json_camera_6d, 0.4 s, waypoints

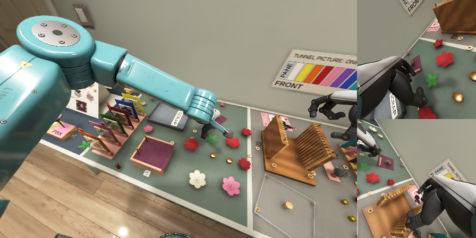R 396 18 353, 0 70 72, -3 -72 70, 38, tips 15 11 114, 15 83 115, 6 44 74. L 118 47 507, -1 70 72, -52 61 -60, 24, tips 16 -20 106, 17 -74 108, 6 -44 74. Base. Head 11 46. Camera 449, 0 -69 -72
{"right": {"position": [0.396, 0.018, 0.353], "rotation": [-0.999, 0.027, -0.021, -0.034, -0.717, 0.697], "gripper": 0.038, "thumb": [0.015, 0.011, 0.114], "index": [0.015, 0.083, 0.115], "middle": [0.006, 0.044, 0.074]}, "left": {"position": [0.118, 0.047, 0.507], "rotation": [0.855, 0.375, -0.358, -0.518, 0.610, -0.600], "gripper": 0.024, "thumb": [0.016, -0.020, 0.106], "index": [0.017, -0.074, 0.108], "middle": [0.006, -0.044, 0.074]}, "base": [0.000, 0.000, 0.000], "head": [0.191, 0.804]}

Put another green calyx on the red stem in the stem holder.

{"right": {"position": [0.395, 0.018, 0.353], "rotation": [-0.999, 0.027, -0.021, -0.034, -0.717, 0.697], "gripper": 0.038, "thumb": [0.015, 0.011, 0.114], "index": [0.015, 0.083, 0.116], "middle": [0.006, 0.044, 0.074]}, "left": {"position": [0.136, 0.060, 0.520], "rotation": [0.851, 0.377, -0.365, -0.524, 0.616, -0.588], "gripper": 0.023, "thumb": [0.016, -0.020, 0.106], "index": [0.017, -0.074, 0.108], "middle": [0.006, -0.044, 0.074]}, "base": [0.000, 0.000, 0.000], "head": [0.191, 0.803]}
